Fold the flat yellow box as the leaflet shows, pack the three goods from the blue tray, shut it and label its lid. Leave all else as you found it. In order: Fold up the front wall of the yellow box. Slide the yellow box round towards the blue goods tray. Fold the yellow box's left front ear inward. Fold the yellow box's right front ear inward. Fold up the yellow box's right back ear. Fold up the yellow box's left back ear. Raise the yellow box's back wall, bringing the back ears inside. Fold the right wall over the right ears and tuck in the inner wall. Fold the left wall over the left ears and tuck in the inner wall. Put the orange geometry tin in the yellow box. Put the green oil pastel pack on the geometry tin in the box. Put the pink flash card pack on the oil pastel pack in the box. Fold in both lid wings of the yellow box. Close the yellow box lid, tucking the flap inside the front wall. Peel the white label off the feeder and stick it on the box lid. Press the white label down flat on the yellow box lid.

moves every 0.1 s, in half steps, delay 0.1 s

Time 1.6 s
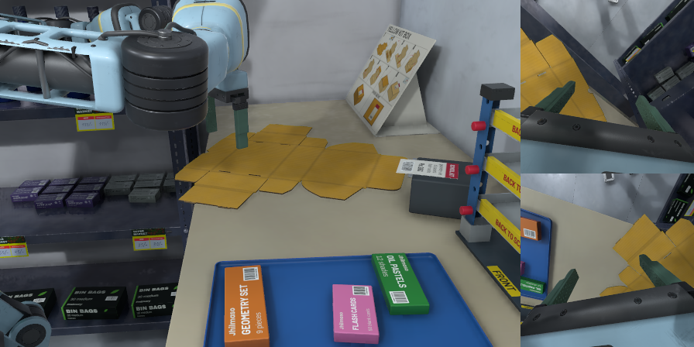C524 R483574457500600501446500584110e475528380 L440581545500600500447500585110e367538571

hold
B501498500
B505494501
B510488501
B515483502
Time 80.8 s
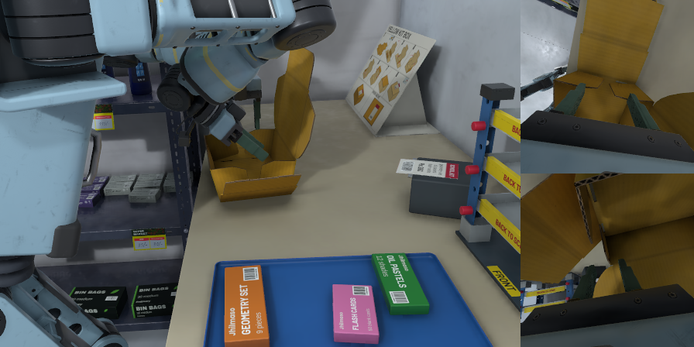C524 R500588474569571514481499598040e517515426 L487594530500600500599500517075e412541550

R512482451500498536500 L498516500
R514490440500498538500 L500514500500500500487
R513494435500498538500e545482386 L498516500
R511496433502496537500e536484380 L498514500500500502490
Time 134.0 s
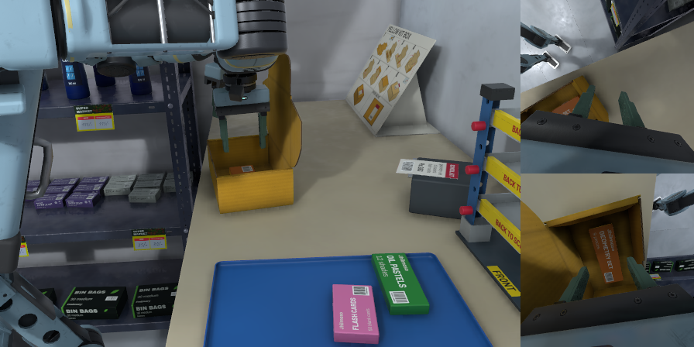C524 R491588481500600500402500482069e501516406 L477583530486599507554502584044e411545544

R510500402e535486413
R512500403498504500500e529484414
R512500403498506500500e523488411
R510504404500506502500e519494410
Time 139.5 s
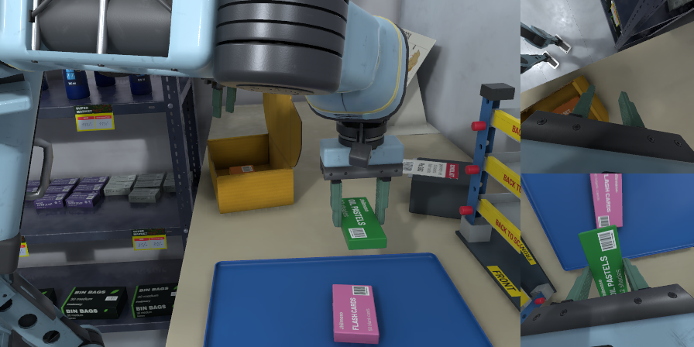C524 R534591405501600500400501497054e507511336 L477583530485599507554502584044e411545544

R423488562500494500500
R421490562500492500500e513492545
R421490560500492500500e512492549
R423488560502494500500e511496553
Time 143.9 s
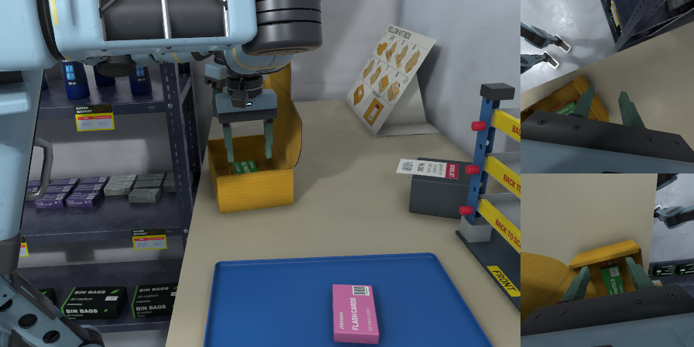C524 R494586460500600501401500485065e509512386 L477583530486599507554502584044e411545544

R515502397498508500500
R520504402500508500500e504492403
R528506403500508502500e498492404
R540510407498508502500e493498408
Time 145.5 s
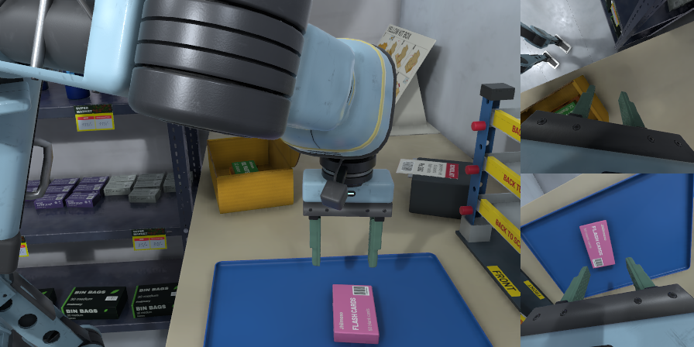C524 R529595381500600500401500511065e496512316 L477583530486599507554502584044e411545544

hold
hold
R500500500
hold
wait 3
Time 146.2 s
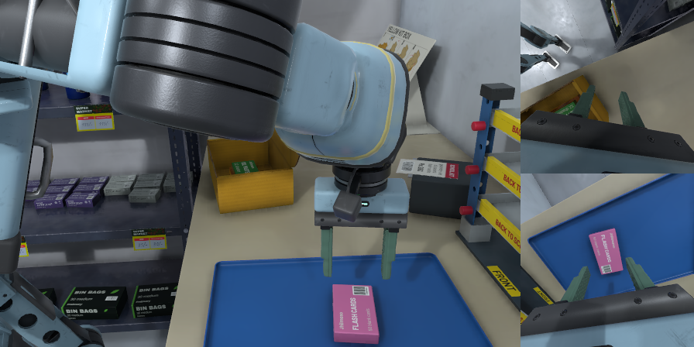C524 R531596377500600500401500513065e495511315 L477583530486599507554502584044e411545544

hold
L502498500
hold
L500500500
hold
R500504500500500500503
R500526500
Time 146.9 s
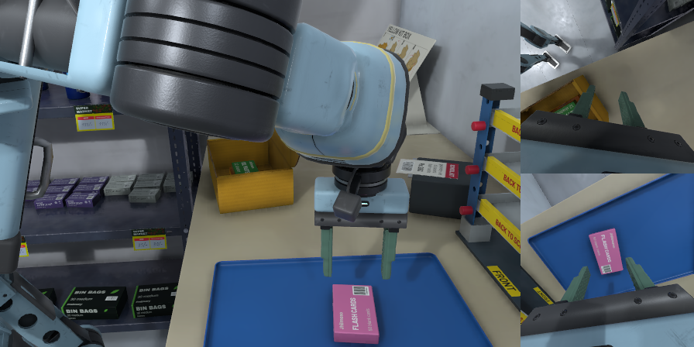C524 R531596377500600500401500513065e495511315 L477583530486599507554502584044e411545544

R500548498
R499560496500498500500
R499558496
R500546498
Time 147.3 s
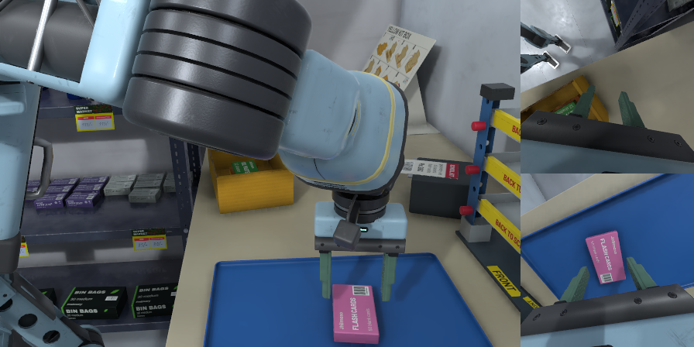C524 R531606376500600500401499512068e496515317 L477583530486599507554502584044e411545544

R500532498
R500516500
hold
hold
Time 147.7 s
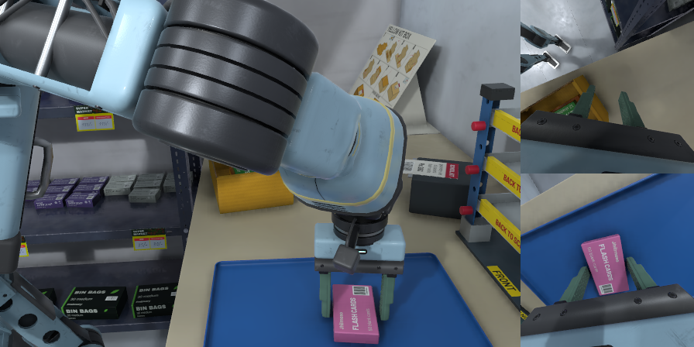C524 R531612376500600500401500512068e497518318 L477583530486599507554502584044e411545544

R500500500498500500497
hold
R500500500500500500497
R500498500500500500497
R500498500500500500497
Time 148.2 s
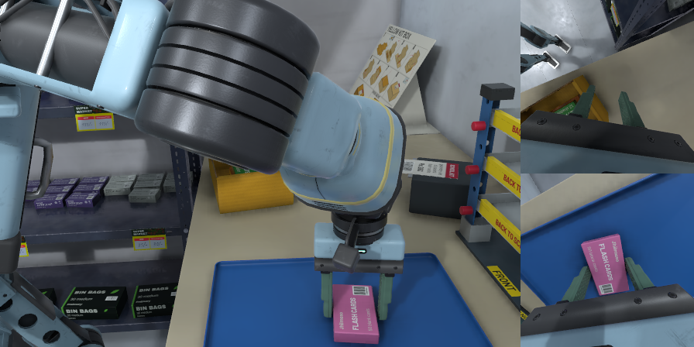C524 R531612376500600500401500512063e498518319 L477583530486599507554502584044e411545544

R500500500500500500497
R500500500500500500497
R500500500500500500497
R500500500500500500497
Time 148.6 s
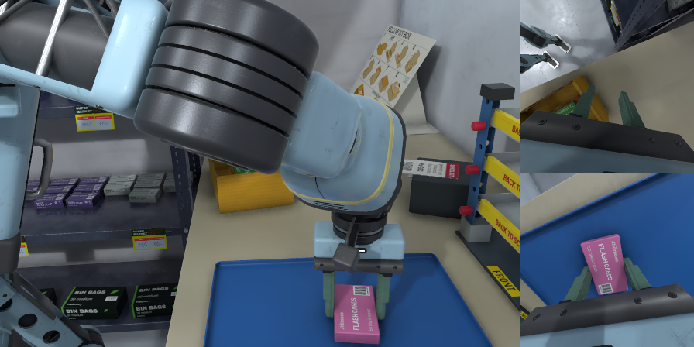C524 R531612376500600500401500512057e498518319 L477583530486599507554502584044e411545544

hold
R500494500500500500497
R500458500500500500497
R499420504500500500497e489466480
R488412520500498500497e492462485
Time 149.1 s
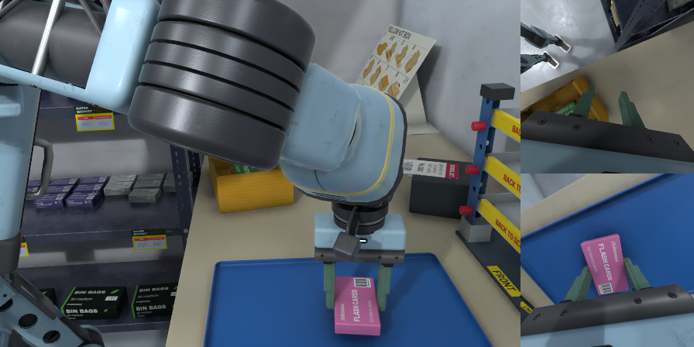C524 R531606376500600500401500512057e497516317 L477583530486599507554502584044e411545544

R475424540500496500497
R463450563500492500497
R454474580500490500500
R449488585500490500497
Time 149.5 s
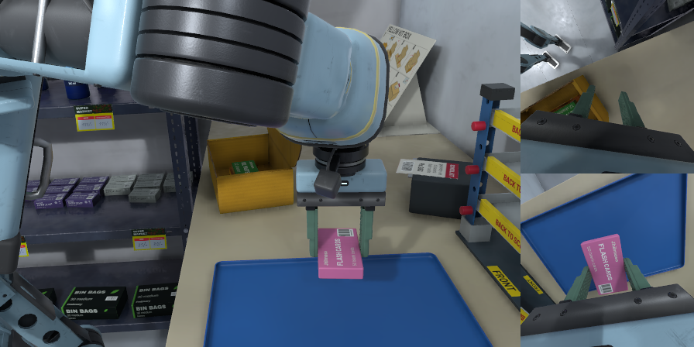C524 R525592386500600500400500508057e497510317 L477583530486599507554502584044e411545544

R449490585500490500500e534492561
R451488585500490502500
R451488587502490502500
R449490587502490500500
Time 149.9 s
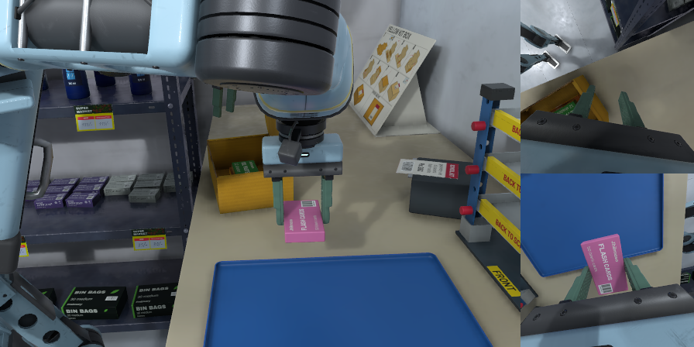C524 R514589405500600499400500500057e505509330 L477583530486599507554502584044e411544544

R449488587500488500500
R449488585500488500500e523494583
R451488585502490500500e518494588
R457490588502490500500e513498591
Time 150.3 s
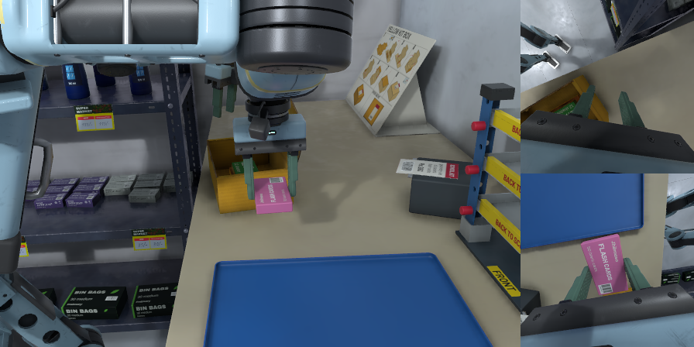C524 R502587423500600500400500492057e510510347 L477583530486599507554502584044e411544544

R464496593500490500500e508504597
R476498595500490500500e502506598
R484500597500490500500e496508597
R488502597500492500500e490510594
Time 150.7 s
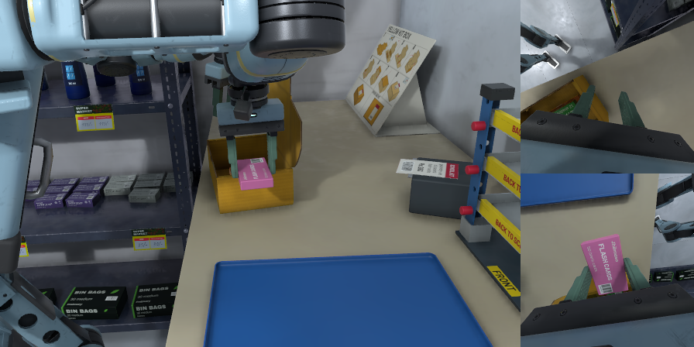C524 R495586444500600500401500484057e512510368 L477583530486599507554502584044e411544544

R489502600e484510593
R489502600502498500500e477510591
R490504598e471512590
R492502598e465512589
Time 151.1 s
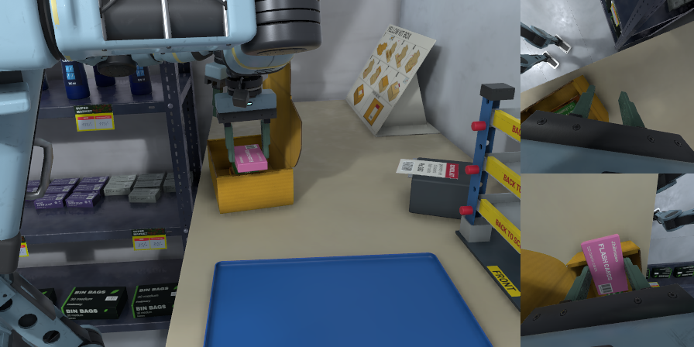C524 R493587465500600500402500481057e508512389 L477583530486599507554502584044e411545544

R490504596e461516589
R491502590e456512582
R491502576
R496500546
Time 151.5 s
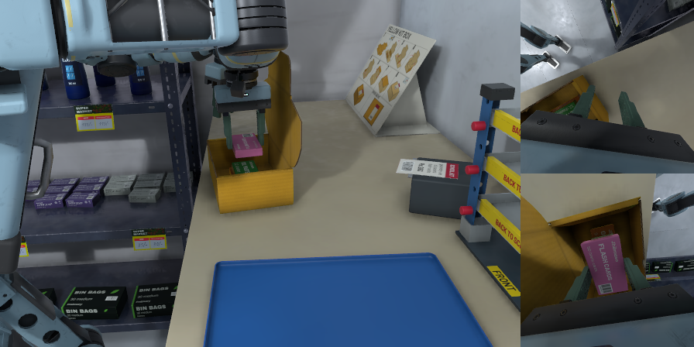C524 R491587485500600500402500481057e500515408 L477583530486599507554502584044e411545544

R500502514500500500500
hold
hold
hold
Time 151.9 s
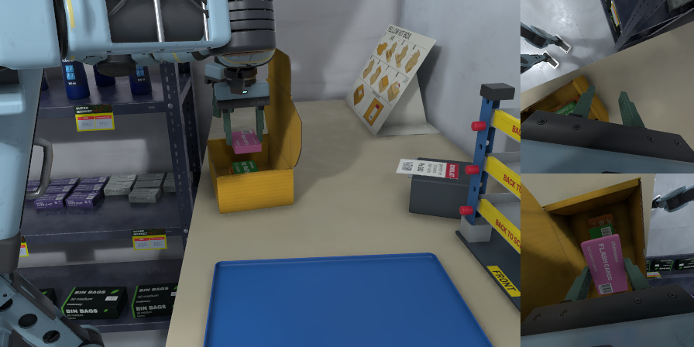C524 R490587489500600500402500481057e496516414 L477583530486599507554502584044e411544544

hold
R500528500
R500554500
R498566500
R500562500
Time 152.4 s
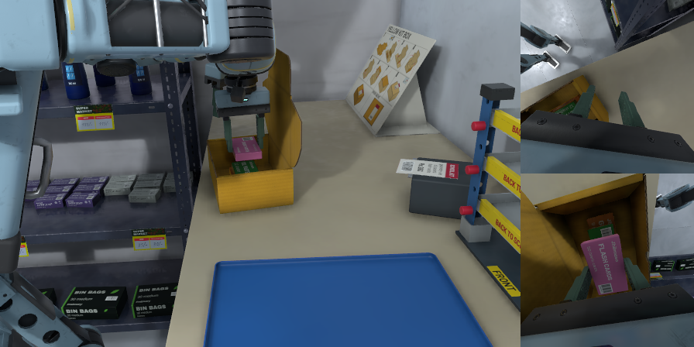C524 R490593489500600500402500481057e495520414 L477583530486599507554502584044e411544544

R500548500
R500528500500500500511
R500512500
hold
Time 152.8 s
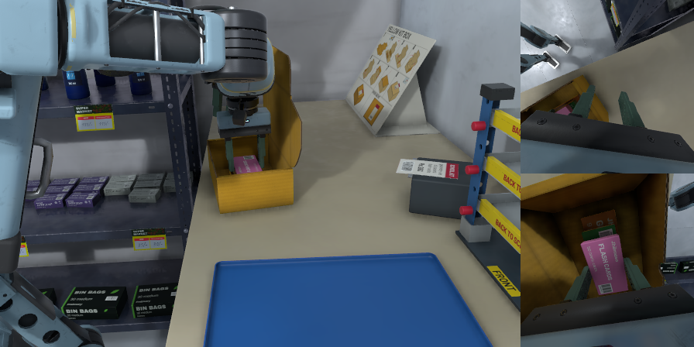C524 R490603489500600500402500481058e493526415 L477583530486599507554502584044e411544544

hold
R500494500 L502496500498502500500
R500458500e513468496 L506480503491510492500e491480517
R500418498e520446489 L511460506482520487500e483458532
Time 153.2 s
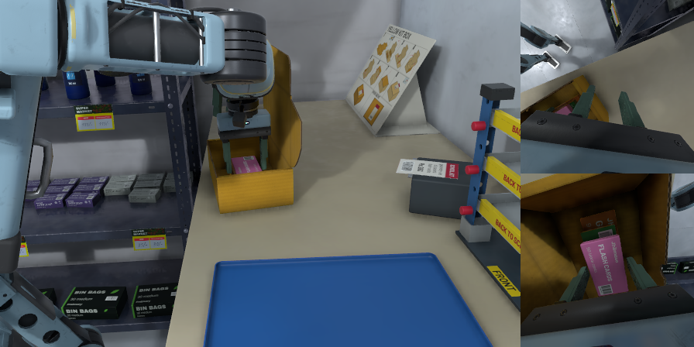C524 R490604489500600500402500481068e493526415 L477583530486599507555502584044e411544544

R503402484502500500500e529440472 L511450508476524484500e478448535
R506410466504500501500e536444453 L511450506474524484500e477452531
R513424445506500501500 L513452504474524484500e480466521
R516434430506500501500 L513452504477524482500
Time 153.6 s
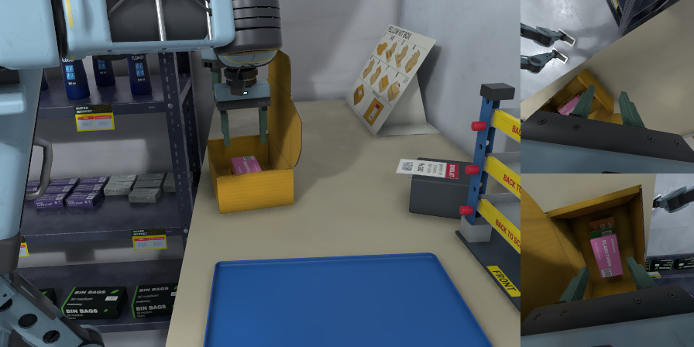C524 R491585486500600502402500481068e499514409 L480573532497600493568508573044e407535550

R517440422508500503500 L517452507477524482500
R518442420508500503500 L521456508476526484500
R519442420508500501500 L529464507476526484500
R519444420508500501500e521468400 L537472508476524484500
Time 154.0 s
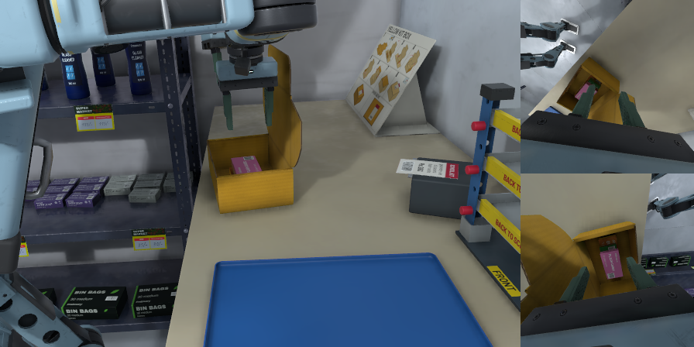C524 R495571469499600507402500481068e508506390 L483563533506597475582510557044e406531552

R525446421508500503500e515472401 L543484509474524484500
R536448429508500503500e507480408 L549492510475524482500
R560466457508500503500e503494436 L549500510477524482500
R583484488508500501500e499502467 L549500510479524482500
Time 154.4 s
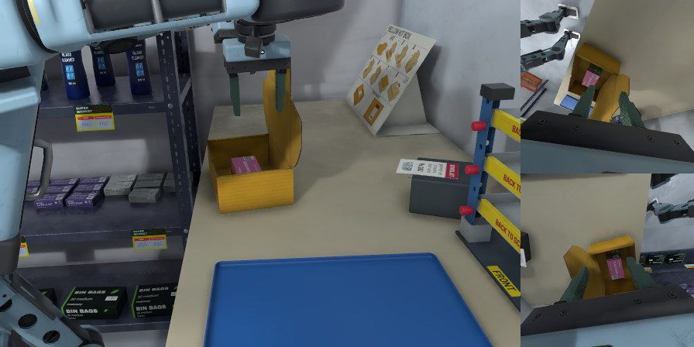C524 R500559453497599514402500481068e512501368 L493559535511589455592508539044e412531549

R581500503508500501500 L541506507476524484500
R563500509508500501500 L533502508478522484500
R536504504 L516504503488514490500
R512500502 L506498501
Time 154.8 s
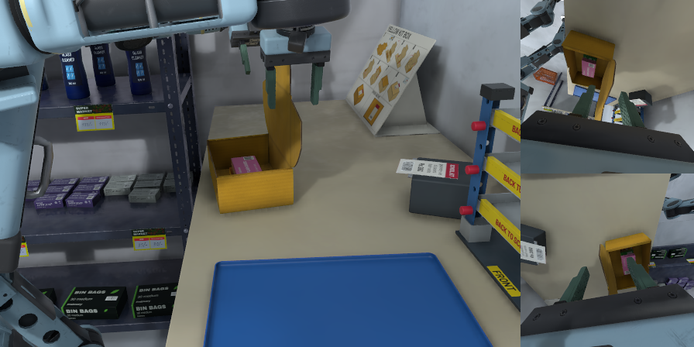C524 R516557452496598520402500481068e512502364 L502559537512578438598502521044e424527542

hold
L498502502500500500500
hold
hold
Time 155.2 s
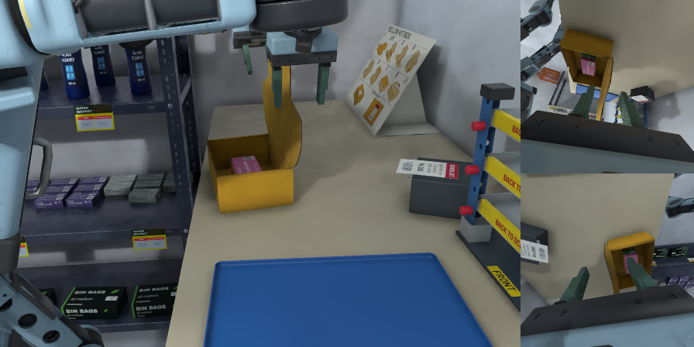C524 R518557452496598520402500481068e512503364 L502559537512577437598500519044e425527542

hold
hold
R501528508500500502476 L508520487500500502500
R501554516500500502472 L515542472499500504496
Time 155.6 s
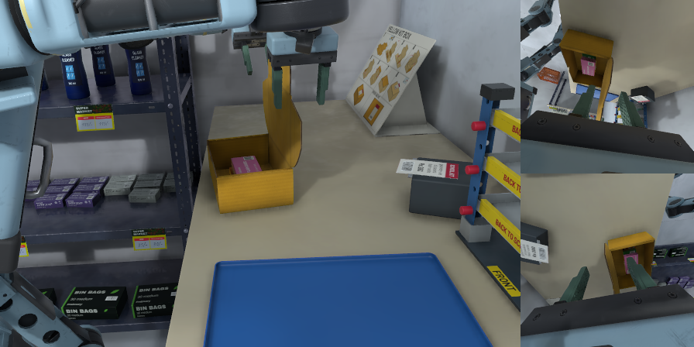C524 R518558453496598521402500481068e512502364 L502559537512577437598500519044e425527542

R499560516500500502500 L514548466
R498544512 L509534471
R497526506 L501518484
hold
